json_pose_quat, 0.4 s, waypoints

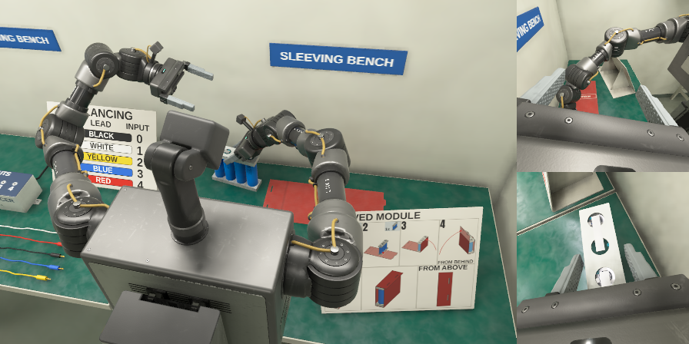R 663 142 134, 11 71 -69, 99 -16 0, 64. L 535 160 486, -10 -97 -24, -98 14 -17, 110. Base. Camera -385 -274 1185, 67 21 -71, 24 -97 -6
{"right": {"position": [0.663, 0.142, 0.134], "rotation": [0.255, -0.700, -0.598, -0.296], "gripper": 0.064}, "left": {"position": [0.535, 0.160, 0.486], "rotation": [0.421, 0.476, -0.627, 0.451], "gripper": 0.110}, "base": [0.000, 0.000, 0.000]}

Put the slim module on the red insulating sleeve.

{"right": {"position": [0.664, 0.145, 0.128], "rotation": [0.254, -0.700, -0.597, -0.297]}, "left": {"position": [0.534, 0.160, 0.486]}}
